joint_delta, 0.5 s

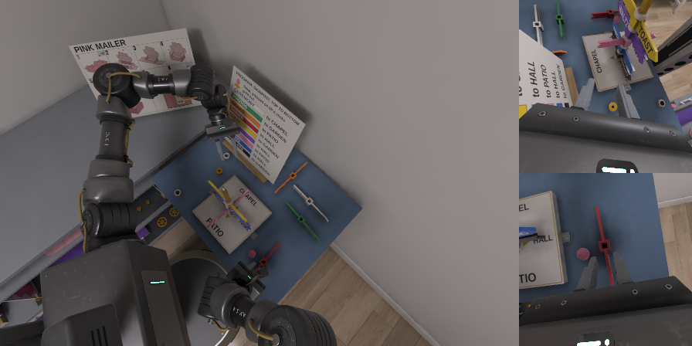R joints 119 -17 -118 136 -62 -30 36, 375 14 63, 46 21 -86, 41 -91 0, 28. L joints 126 73 -128 100 -66 51 -151, 428 408 156, -7 -70 -71, -99 10 1, 39. Torso joints 602. Base. Camera 361 0 961, 16 35 -92, 92 -39 2

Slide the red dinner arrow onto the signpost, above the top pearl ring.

R433496490483452465503500 L502501500501498500500500 T499 B500500500
